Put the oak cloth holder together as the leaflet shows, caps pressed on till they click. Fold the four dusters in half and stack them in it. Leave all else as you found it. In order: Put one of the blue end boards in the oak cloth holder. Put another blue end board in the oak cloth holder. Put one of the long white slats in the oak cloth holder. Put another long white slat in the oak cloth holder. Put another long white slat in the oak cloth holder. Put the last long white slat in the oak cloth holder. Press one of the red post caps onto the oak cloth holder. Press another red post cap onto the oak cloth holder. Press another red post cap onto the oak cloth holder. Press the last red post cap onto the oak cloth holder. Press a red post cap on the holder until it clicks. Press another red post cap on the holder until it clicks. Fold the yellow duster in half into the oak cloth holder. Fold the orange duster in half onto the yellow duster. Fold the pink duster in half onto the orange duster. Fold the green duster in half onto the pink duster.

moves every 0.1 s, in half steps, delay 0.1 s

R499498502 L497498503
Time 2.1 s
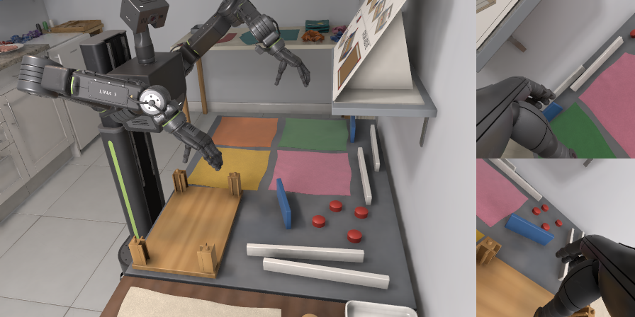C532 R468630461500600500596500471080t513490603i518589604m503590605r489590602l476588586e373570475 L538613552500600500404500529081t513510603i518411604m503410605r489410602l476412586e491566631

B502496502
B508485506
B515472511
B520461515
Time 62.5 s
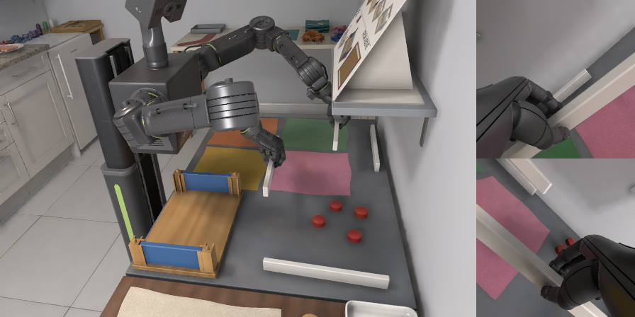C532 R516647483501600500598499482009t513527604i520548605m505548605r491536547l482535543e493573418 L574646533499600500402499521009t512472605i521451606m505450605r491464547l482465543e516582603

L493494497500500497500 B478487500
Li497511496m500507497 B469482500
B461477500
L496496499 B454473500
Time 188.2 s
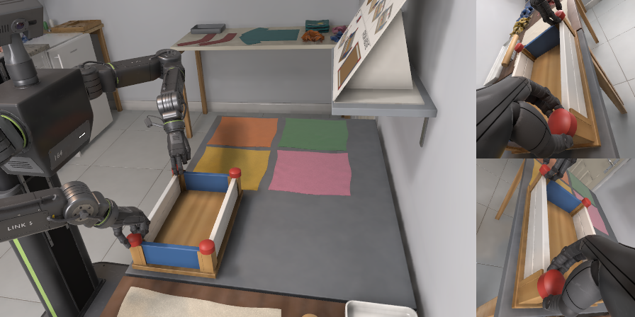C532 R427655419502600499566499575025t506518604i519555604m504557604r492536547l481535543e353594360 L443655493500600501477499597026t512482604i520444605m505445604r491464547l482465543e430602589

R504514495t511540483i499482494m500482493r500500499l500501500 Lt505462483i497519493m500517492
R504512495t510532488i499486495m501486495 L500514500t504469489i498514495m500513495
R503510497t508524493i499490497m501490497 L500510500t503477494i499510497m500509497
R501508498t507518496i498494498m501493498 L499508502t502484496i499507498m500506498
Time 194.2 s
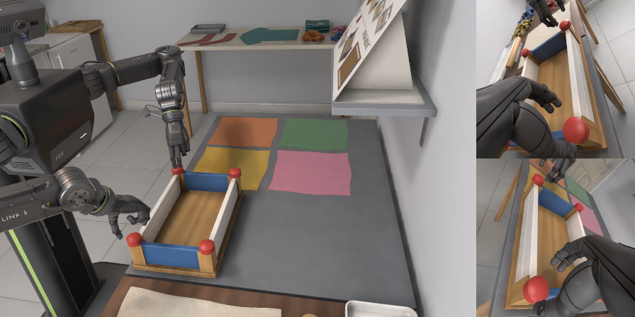C532 R427645418501600499566500575050t513507605i520571605m505570605r492534556l482533550e351593360 L443645493499600502477498597050t512492605i521430606m505429605r492466555l482467550e430598589

hold
hold
hold
R508500499500502500500t500501500i500497500m500497500 L508500499500496500500t500497500i499502500m500503500
R520500498500506500500t500504500i500495500m500495500 L521500496500494500500t500495500i499504500m500505500e506494492
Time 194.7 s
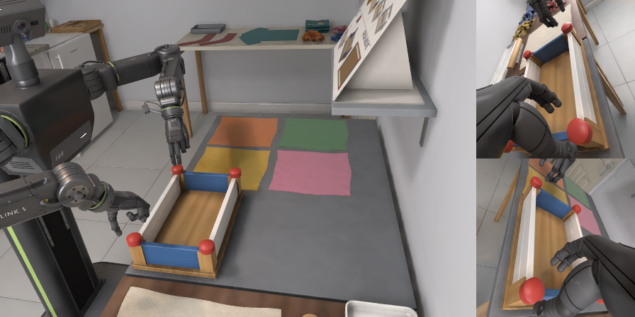C532 R427643418501600499566500575050t513507605i520571605m505570605r492534556l482533550e351593360 L444643493499600502477498597050t512492605i521430606m505429605r492466555l482467550e430597589

R536502493500508500500i500495500m500495500 L536502493500492500500m500505500e511494486
R547504492500510500500i500495500m500495500e542484505 L547504492500490500500t500495500i500505500m500505500
R554504490500512500500t500504500i500495500m500495500e548480508 L553504491498488499500t500496500i500505500m500505500
R556502488500514500500t500504500i500495500m500495500 L556502491498486499500t500496500i500506500m500505500
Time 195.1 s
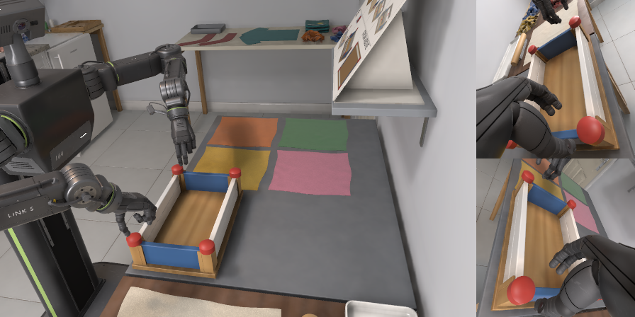C532 R433644417500600499570500572042t513511605i520565605m505565605r492534556l482533550e356591360 L449644492498600502473498596041t513487605i520434606m505435605r492466555l482467550e431596587

R556502488500514500500t500504500i500495500m500495500 L555502493498486499500t500496500i500507500m500505500
R554504490500514500500t500505500i500495500m500495500 L553504491498486499500t500496500i500507500m500505500
R554504490498514499500t500505500i500495500m500495500 L554504490500486497500t500496500i500507500m500505500
R556502488500514497500t500506500i500495500m500495500 L556504491500486497500t500496500i500507500m500505500
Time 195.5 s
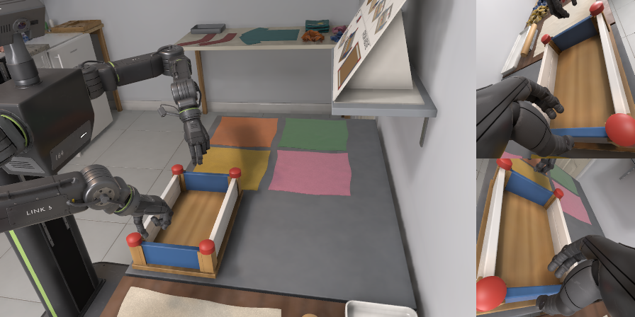C532 R444645414499600500575501566031t513515605i520559605m505559605r492534556l482533550e364588362 L460645490498600501465498594029t513483605i520442606m505441605r492466555l482467550e434596584

R556502488500512497500t500506500i500495500m500495500 L556502491498486499500t500495500i500507500m500505500
R556502488501512498500t500506500i500495500m500495500e546490516 L556502491498486499500t500495500i500507500m500505500
R554502490500514500500t500506500i500495500m500495500 L554502490498486499500t500495500i500507499m500505500
R556502488500514500500t500506500i500495500m500495500 L554504490500488497500t500495500i500507499m500505500
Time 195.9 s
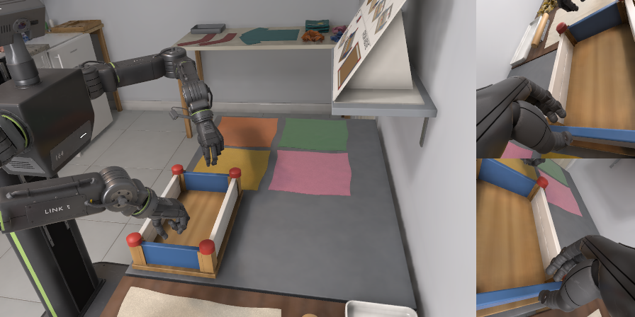C532 R453645412500600500580500560020t513521605i520554605m505554605r492534556l482533550e371587364 L469645488498600501458499591019t513479605i520449606m505446605r492466555l482467550e437597579

R556502488498514499500t500506500i500494500m500495500 L555504493500488497500t500495500i500507500m500505500
R554504490498512499500t500506500i500494500m500495500 L553502491500488497500t500495500m500506500e517496470
R549504490498512499500t500506500i500494500m500495500 L549502493498488499500t500495500m500506500
R542502493500510497500t500506500i500495500m500495500 L542502493498488499500t500495500m500506500
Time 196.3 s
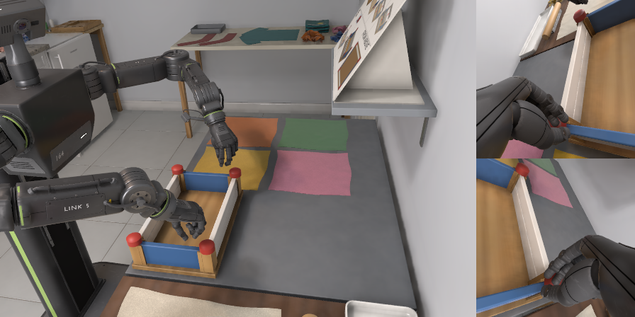C532 R464646410499600500585501552005t513529605i520547606m505547606r492534556l482533550e379586367 L480647486499600501450499587005t513472605i520457605m505453606r492466555l482467550e439598575

R531500494501508498500t499506500 L532502495t500494500
R521500496501506498500t500508497i499495498m500496498 L521500496500494497500t500494500
Rt501514494i498492497m499493496r500500498l501501498 Lt500496499i500501500m500502499
R504498501t501511496i498495498m500495497 L503498500t501487495i498506498m500506497r500500499l501500498
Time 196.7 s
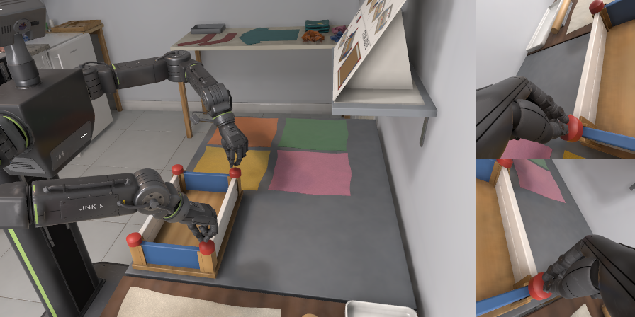C532 R471647408499600500588500548000t513535605i520542606m505542606r492534556l482533550e384586369 L487647485499600500445499584000t513467605i520458605m505458606r492466555l482467550e441598571

Rt501511496r500500497 Lt501490496i498505498m500505497r500500497
R499498502t500504499i499498499m500498499l500500498 Lt500496499i499502499m500502499
Rr500500498l500500498 Lt500498499m499501499l500500498
Rr500500498l500500498 Lr500499498
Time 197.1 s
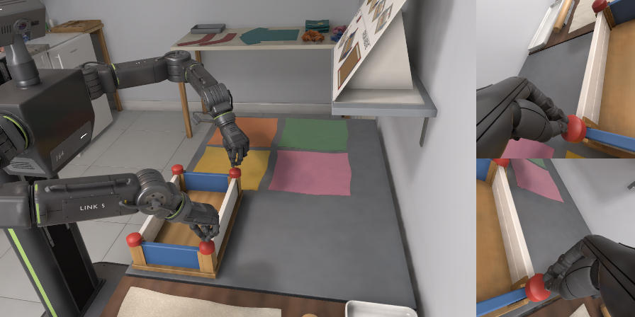C532 R472647408500600500588500547000t513536604i519542605m505542605r492534553l482533547e384587370 L488647484500600500445500583000t513466605i519460605m506459605r492466553l482467548e441598571

Rm500498499 Lr500499499
Rr499501499 Lt501495498
hold
R497500500t501504498 L499502502t500495498l500500499
R497504500 L499504502i501500500r500500499
R496510502497500500500 L497510500
R497514503 L496514502
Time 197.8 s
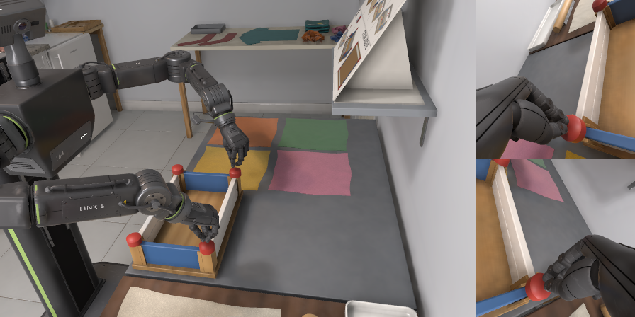C532 R472647408500600500588500547000t513536604i520542605m505542605r491534551l482534546e384587370 L488647484500600500445500583000t512466604i519460605m505459605r492465552l482467547e441598571

R497516503m499499500 L496516502
R497514503 L497516500
R497512500e509500505 L497514500
R497514500t501511496i499495498m500495497 L497514500502500501500t501489497i499503499m500505498
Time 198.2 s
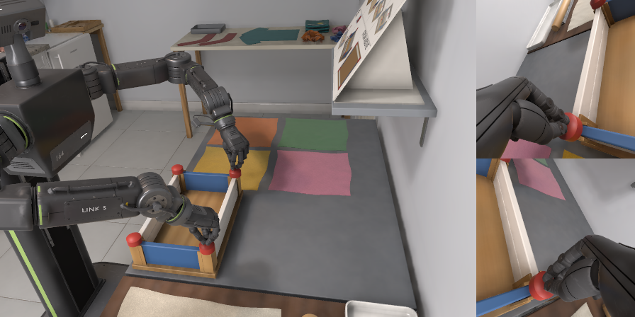C532 R472650408500600499588500547000t513535604i520542605m505542605r491534551l482534546e385587370 L488650485500600500445500583000t512466604i520460605m505459605r492465551l482467546e441599571

R497516500t503522490i497490495m500490494 L500516500t503479491i497508496m499509495
R497518500t504529485i496486493m499487492r500501498l500501499 L500518500502500501500t505472486i496512494m499513492r500499498l500499499
R498520499l500501498 L500522500t504473486i496511494m498512492l501499498
R500522497 L500524497i496511494
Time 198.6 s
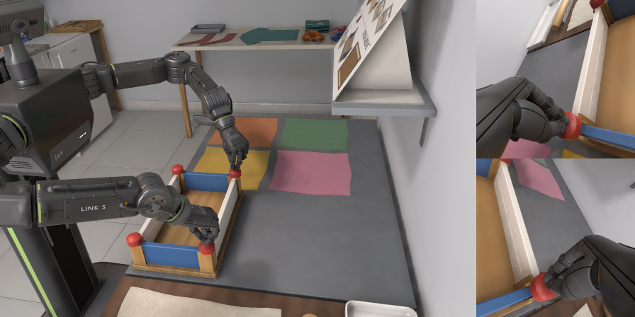C532 R472650409501600499588500547000t512539603i518541605m504540604r491534550l482534546e385587370 L487650485500600500445500583000t512464604i519461604m506460604r492465551l482467546e441599570

R498524499r500501498l500501498 L503526497r500499498l500499498
R497526497i496488494 L503528497t505474486
R497528497 L503530497
R497532497r500501499 L503532497
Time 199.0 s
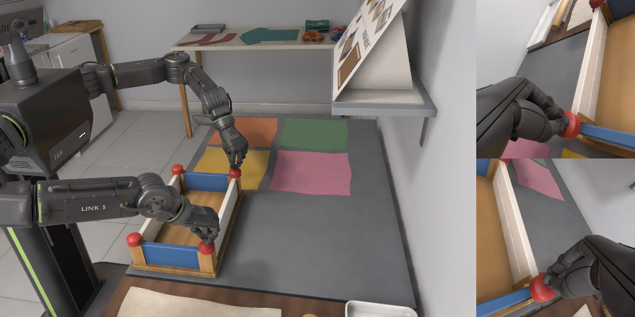C532 R472650409501600499588499547000t512541603i519539604m505540604r491536548l482535543e386587370 L487650485500600500445500583000t512462603i519462604m505461604r492464548l482465544e441600570

L503534497r500500499l500500499
R497534497 L504536495
R497536497
hold
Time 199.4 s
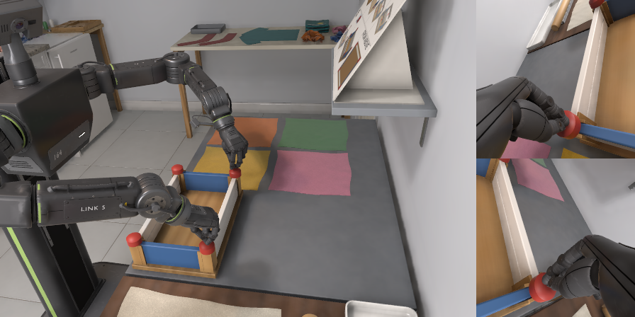C532 R472650409502600499588499547000t513541603i520538604m505540604r492536547l482535543e386587370 L487650485501600500445500583000t512462603i520462604m505461604r492464547l482465543e441600570

L504538495
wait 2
R497532497t504522487i497491495m499490493 L504532495t504477487i497509495m499510493
R497526497t502508495i499501499m500500498r500499502l501499502 L504528495t503490495i499500499m500499498r500501501l501501502
R498518496t501486501i502517502m501516501r500497504 L504518495t501512501i502484502m501484501r500502505l500501503
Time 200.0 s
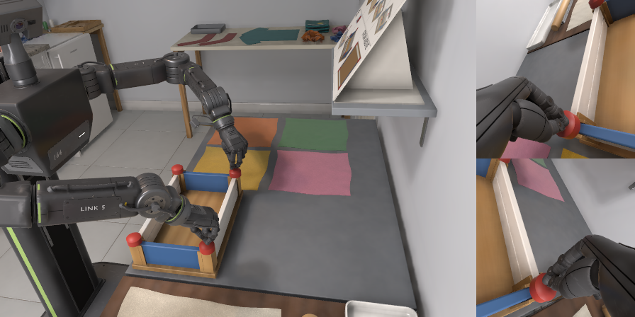C532 R472650409502600500588499547000t512541603i518539604m505540604r492536547l482535543e386587370 L487650485500600500445500583000t511462603i518461604m505460604r492464547l481465543e441600570

R501508493t501473502i502524501m501524501r500498507l501497505 L504508495t502525502i502475502m500480501l500501505
R501496496t501473503i502521502l500498505 L504498495t502528502i502478502m500478502l500501504
R500486497t501475503i501524502m500518502l500499504 L501488498t502529502i502478502m500481502l500500502
R499478502t500489501i500518501r500500502 L500480500t500511500i501478500m500487501r500500502l500500501
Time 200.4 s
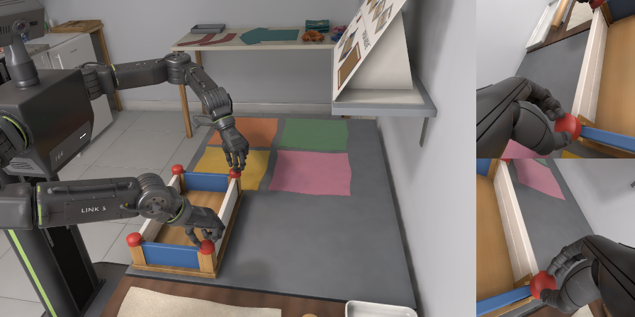C532 R472650408500600499588501547029t512519604i520558605m506562605r492534554l482532548e385587370 L488650484499600501445499583030t513483605i520443605m505440605r492466552l482467547e441600570

R496470502t500497500i500506500m500502500l500500501 L496470502t500501500i500492500m500497500l500500501
R496470502i500499500 L493470502t500496500i499499500
R496478502 L496476502i500504501r500500503l501501502
R499486502 L499484502i500503500m500502500
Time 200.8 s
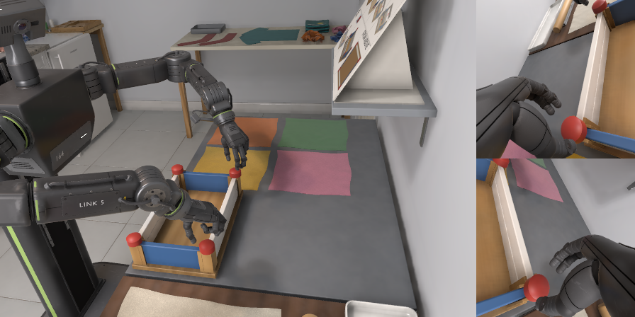C532 R472645408500600499588501547041t513513605i520567605m506566605r492534555l482533550e384586370 L487645484500600501445499583043t513488604i520432605m505433605r492466553l481467548e441598571

R499490502 L500490500m500501500
hold
hold
hold
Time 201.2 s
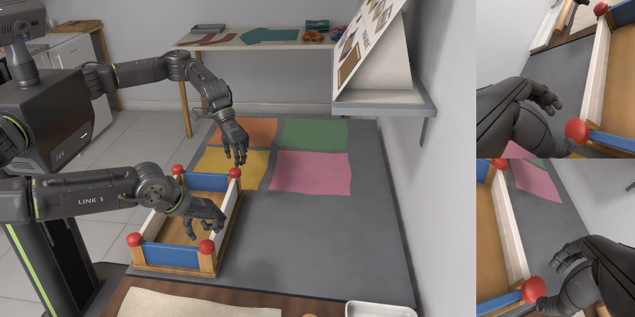C532 R472643408500600499588501547040t513513605i520566605m506566605r492534555l482533550e384585370 L488643484500600501445499583041t513487604i520434605m505434605r492466556l482468550e441597571

hold
R494500511500506500500t500503500i500499500m500499500 L493500502500494500500t500498500i500501500m500502500e499492502
R490502522500514500500t501512498i499494499m500495499r500500499l500500499e505482507 L488502503498486499500t500488499i499506500m500506499r500500498l500499499
R484502539500524500500t500503500i500498500m500499500r500500501l501500500 L481502505498478499500t500497500i500502500m500502500r500500499l500499500
R481502549500530500500t501513497i499493499m500493499r500500499l501501499 L475502506500470500500t501487497i499507499m500507498r500500498l500500499
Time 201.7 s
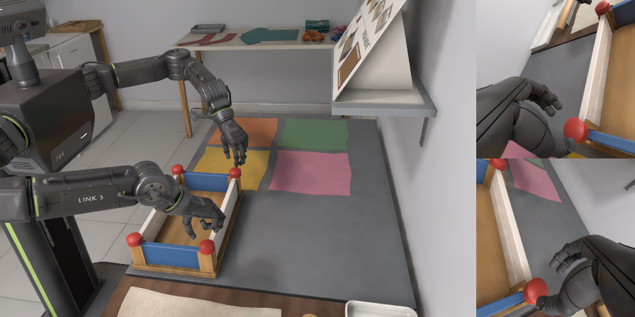C532 R472644409500600499589501545039t513514605i520566605m506566605r492534555l482533550e384584370 L487644484500600501443499582039t513487604i520435605m505435605r492466556l482468550e441596571

R479502558500534500500t499495501i500501501m500501501r500500501l500500501 L472502506500466500500t500504500i500498500m500498500r500500501l500500501
R478502559500536500500l500500501 L472502506500464500500
R478502559500536500500 L471502505500464500500l500500501
R478504559500536500500t500496500 L471502505500464500500
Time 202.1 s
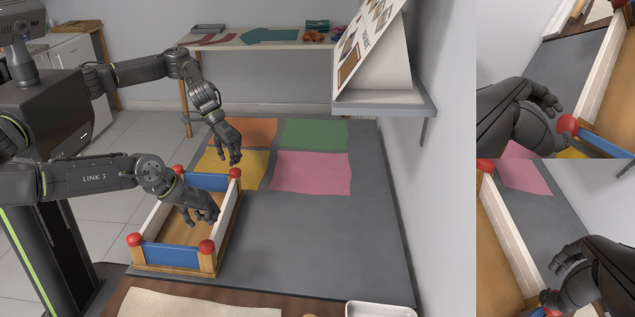C532 R468644419499600499597501525031t513519604i519562606m506563605r492534555l482533550e386579372 L483644485500600500427500568031t513481604i519438605m505438605r492466555l482467550e440595573

R479502558500536500500 L472502503500464500500
R479502558500536500500 L472504503500464500500
R478502559501536498500e542488537 L471504505501464498500e504494488
R479502558501536498500 L471502505501466498500e507486485
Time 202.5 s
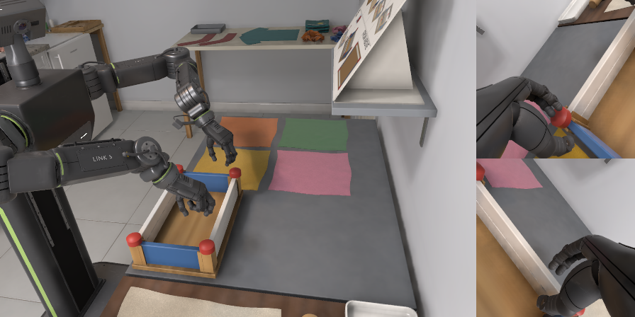C532 R465645430499600499600501503036t512515604i519563606m506564605r492534556l482533550e392577377 L478645486500600500413500550036t513484604i520436605m505436605r492466556l482467550e441595572

R481502552501534498500 L473502504500468500500e507474482
R482502545500528500500 L478500502500472500500e507472482
R485502534500522500500 L483502502500480500500e505472481
R490500525500514500500 L488500503500486500500e503476487
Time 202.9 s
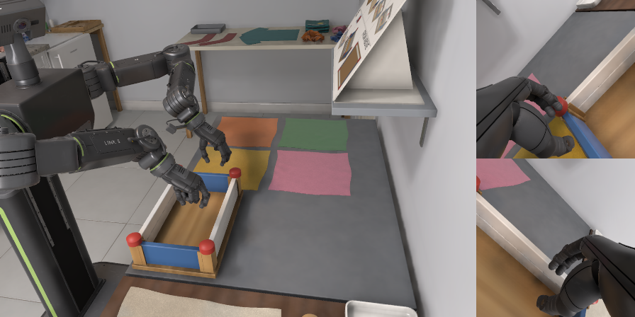C532 R462645438500600500599500484036t512515604i519563606m506564605r492534556l482533550e399575383 L474645487500600500406500533036t513484604i520436605m505436605r492466556l482467550e442592570

R493500515500508500500
hold
hold
hold
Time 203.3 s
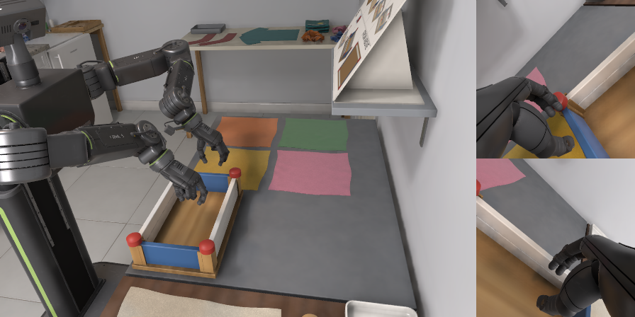C532 R460645442500600500597500475036t512515604i519563606m506564605r492534556l482533550e402574386 L472646487500600500403500525036t513484604i520436605m505436605r492466556l482467550e442589568

hold
hold
R498500499
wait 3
B500503500
B500511500
B500524500
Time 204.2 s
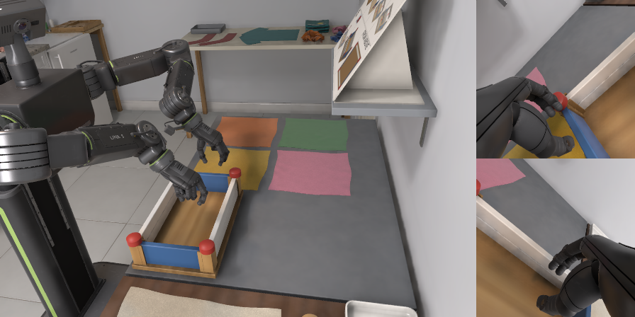C532 R461646442500600500597500475036t512515604i519563606m506564605r492534556l482533550e402575387 L472646487500600500403500525036t513484604i520436605m505436605r492466556l482467550e442589569

R499498507 B501536500
B501546500
B501553500
L497498500 B501559499
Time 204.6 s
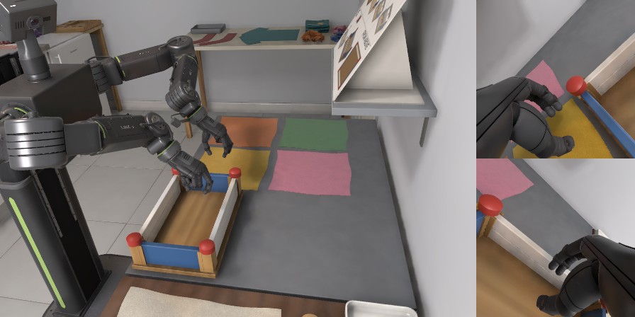C532 R464646457500600500597500475036t512515604i519563606m506564605r492534556l482533550e405575401 L475646502500600500403500525036t513484604i520436605m505436605r492466556l482467550e445589583

B501561499
B501561500
B501559500
B501554500
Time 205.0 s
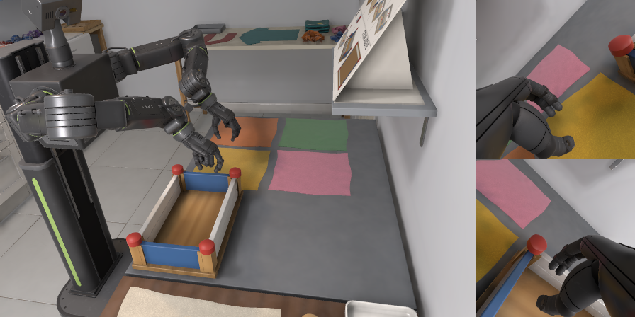C532 R470646482500600500597500475036t512515604i519563606m506564605r492534556l482533550e411575426 L481645527500600500403500525036t513484604i520436605m505436605r492466556l482467550e452589608

B501546500
B501537500
B500526500
B500513500
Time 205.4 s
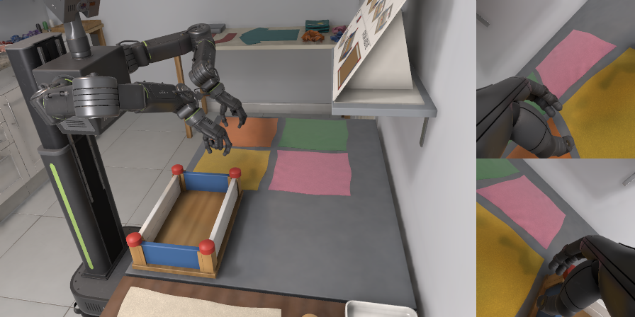C532 R475645503500600499597500475036t512515604i519563606m506564605r492534556l482533550e416575447 L486646548500600499403500525036t513484604i520436605m505436605r492466556l482467550e457589628

hold
hold
hold
hold
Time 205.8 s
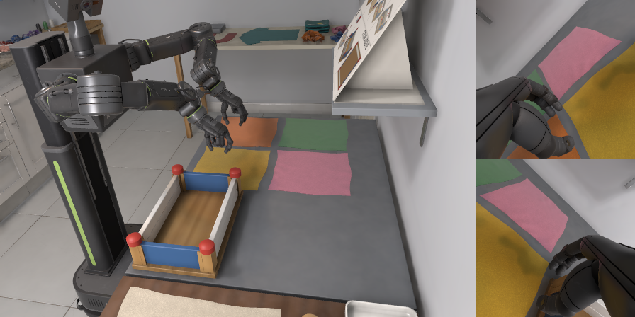C532 R476646505500600500597500475036t512515604i519563606m506564605r492534556l482533550e417575450 L487645550500600500403500525036t513484604i520436605m505436605r492466556l482467550e457589632

hold
hold
hold
R498500499 L498500499
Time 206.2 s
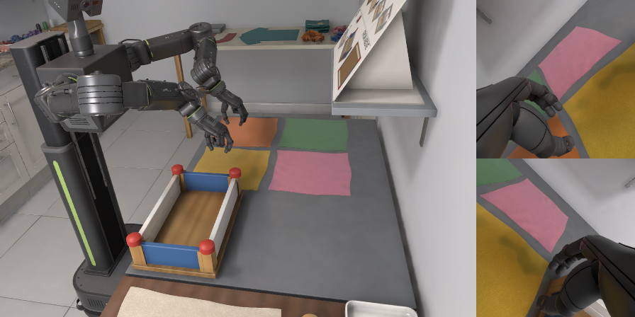C532 R476646506500600500597500475036t512515604i519563606m506564605r492534556l482533550e417575450 L487645551500600500403500525036t513484604i520436605m505436605r492466556l482467550e457589632

R497510500 L497510500
R497524500 L497524500e503500490
R497542500 L497540500e504500488
R498554499 L498554499e506508489
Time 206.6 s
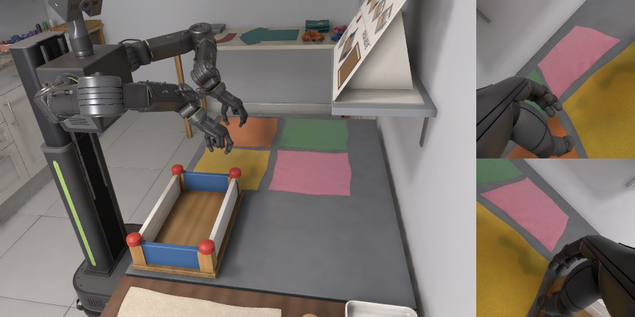C532 R476647506500600500597500475036t512515604i519563606m506564605r492534556l482533550e417576450 L487647550500600500403500525036t513484604i520436605m505436605r492466556l482467550e457589631

R498562499 L498562499
R497564500 L496564499500498500500
R497564500 L496564499
R497564500 L497564500
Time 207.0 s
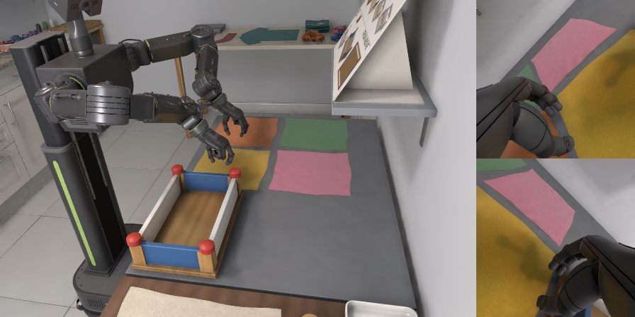C532 R476658505500600500597500475036t512515604i519563606m506564605r492534556l482533550e420582451 L487658550500600500403500525036t513484604i520436605m505436605r492466556l482467550e458592629

R496564499e514538508 L498564499
R496562499501498498500e512536507 L497562497e507532485
R498544499 L497546500
R498526499 L497526500
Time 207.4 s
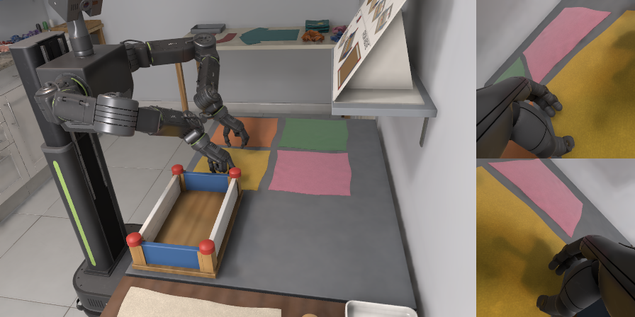C532 R475670505500600500597500475036t512515604i519563606m506564605r492534556l482533550e422589452 L487670550500600500403500524036t513484604i520436605m505436605r492466556l482467550e459599627

R497514500500500500500 L497512500
R497510500 L499508502
R497508500 L499508502
R500506500 L499508502
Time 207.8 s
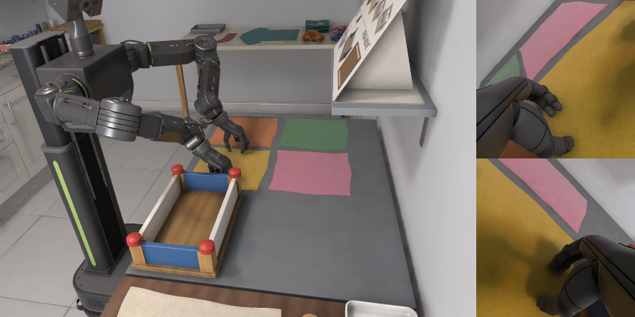C532 R475674505500600500597500476036t512515604i519563606m506564605r492534556l482533550e423592452 L487674550500600500403500524036t513484604i520436605m505436605r492466556l482467550e459601626

R499504502
R497504500 L497502500
R497504500
Ri501501499 L498502499
